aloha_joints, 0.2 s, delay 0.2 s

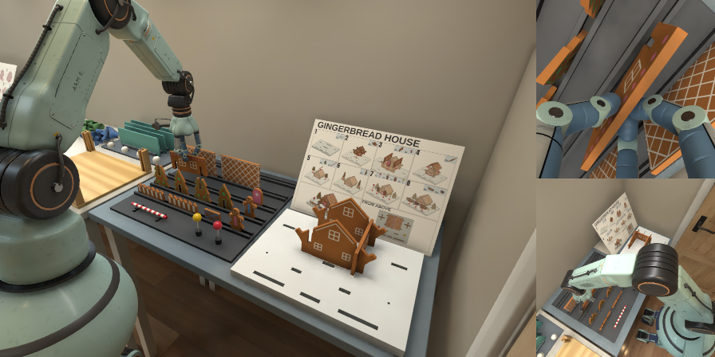R joints -8 30 97 -2 46 12, 505 71 120, 0 -1 -100, 100 -5 0, 4, tips 0 -13 146, 6 6 144, -6 6 143. Torso joints 285. Base. Camera -283 -556 573, 81 33 -49, 38 -92 1
[-0.139, 0.529, 1.688, -0.032, 0.800, 0.206, 0.03, 0.000, -0.013, 0.146, 0.006, 0.006, 0.144, -0.006, 0.006, 0.143, 0.285, 0.000, 0.000, 0.000]

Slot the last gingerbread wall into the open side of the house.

[0.030, 0.427, 1.740, -0.013, 0.858, -0.220, 0.00, 0.000, 0.002, 0.138, -0.008, -0.005, 0.134, 0.006, -0.004, 0.134, 0.285, 0.000, 0.000, 0.000]
